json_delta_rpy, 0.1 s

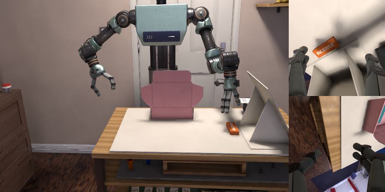R 441 -300 161, 26 41 -88, 0 91 42, 74, tips 0 -46 146, 12 45 147, -12 45 147. L 556 357 110, 14 9 -99, -79 61 -5, 126, tips 0 76 146, 12 -74 147, -12 -74 147. Base. Camera 1827 60 592, -94 -10 -32, -9 100 -3

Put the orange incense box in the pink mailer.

{"left": {"position": {"x": 9.2, "y": -0.8, "z": -4.6}, "rotation": {"roll": 0.0, "pitch": 0.8, "yaw": 6.7}}}
